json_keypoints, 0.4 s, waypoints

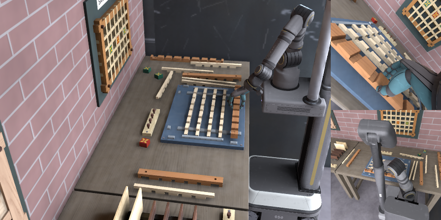R 304 266 44, 0 0 -100, 100 0 0, 28, tips 12 20 105, 17 61 106, 3 61 105. Base. Camera 319 1924 1072, 17 -83 -54, -98 -19 -2
{"arm": {"points": [303.6, 265.6, 164.0, 279.8, 266.0, 44.0, 327.8, 265.9, 44.1], "thumb": [12.2, 20.1, 105.0], "index": [17.4, 60.6, 105.7], "middle": [3.5, 60.8, 105.1]}, "base": [0.0, 0.0, 0.000]}

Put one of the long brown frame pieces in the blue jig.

{"arm": {"points": [306.5, 269.3, 161.2, 290.0, 268.0, 41.2, 323.2, 268.5, 41.2], "thumb": [12.6, 25.4, 104.2], "index": [17.3, 57.7, 105.2], "middle": [3.5, 58.2, 104.3]}, "base": [0.0, 0.7, 0.000]}
